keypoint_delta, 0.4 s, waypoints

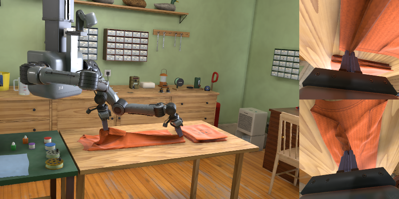R -242 574 1816, 15 97 19, -38 -12 92, 4. L 254 637 1978, 40 90 20, -43 -1 90, 5. Base. Camera 692, 1 20 98, 100 -7 0

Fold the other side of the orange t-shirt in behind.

R488530526496499503501500495 L496511509498500504502500496 B500500500
